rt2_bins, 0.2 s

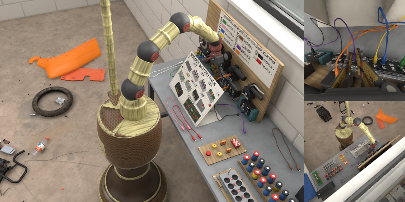R 682 126 121, 10 -28 -96, -2 96 -28, 12. Base. Camera -315 -1125 1483, 26 64 -72, 93 -37 1

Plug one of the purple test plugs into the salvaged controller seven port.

0 129 122 108 128 121 128 242 128 128 128
